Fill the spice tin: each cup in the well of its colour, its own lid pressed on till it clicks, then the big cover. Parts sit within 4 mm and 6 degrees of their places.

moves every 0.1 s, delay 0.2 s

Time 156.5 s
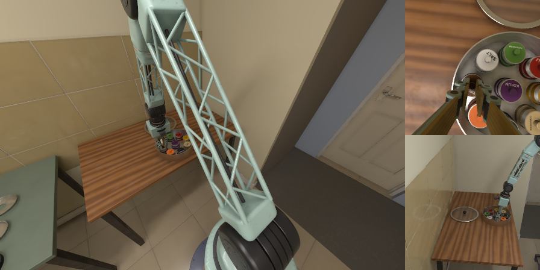C541 R427669423489598516582500558015e467481366

R500500500
hold
hold
hold
hold
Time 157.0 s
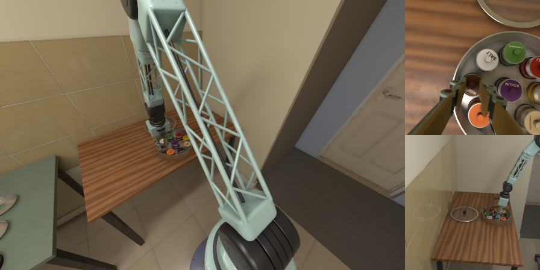C541 R427669423489598515582500558032e467481365

hold
R500492500
R500483502500500500534
R497477512
R492478525498501499500
R487484539497502498500
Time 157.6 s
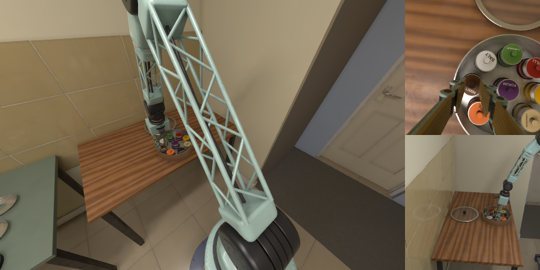C541 R426663425489598516582500558045e469478363

R485489548496502498500
R484494552496502498500
R484497554497502498500
R483499553498502498500
R483501554498502498500
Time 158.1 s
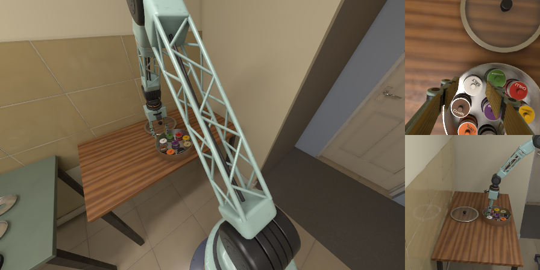C541 R419657446493599509583501555066e469484370

R483501554498502498500
R483502554498502498500
R483502554499502499500
R483503554499502499500
R483505554500500499500
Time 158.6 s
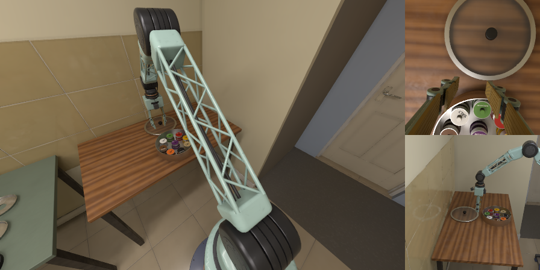C541 R410656476499600501585500552066e462509390

R483509553501497500500
R484514550502496501500
R486517544503496501500
R490520531503496501500
R494519517
